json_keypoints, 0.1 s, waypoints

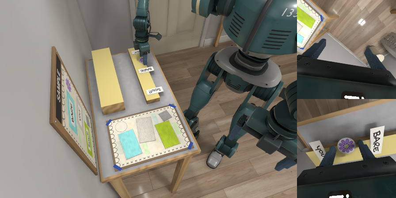R 186 -458 42, 0 1 -100, 52 86 0, 63. L 440 180 267, 0 0 -100, 0 100 0, 110. Base. Camera 752 110 728, -44 -42 -80, -67 74 -2
{"right": {"points": [185.7, -458.9, 162.2, 164.2, -493.6, 42.0, 207.0, -422.9, 42.3]}, "left": {"points": [440.2, 180.3, 387.5, 440.2, 245.2, 267.4, 440.4, 115.2, 267.5]}, "base": [0.0, 0.0, 0.000]}

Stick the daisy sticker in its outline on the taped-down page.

{"right": {"points": [185.4, -459.0, 159.9, 170.0, -483.7, 39.7, 201.1, -432.8, 40.1]}, "left": {"points": [440.3, 179.8, 387.6, 440.2, 244.8, 267.6, 440.4, 114.8, 267.6]}, "base": [-1.3, -0.2, -0.001]}
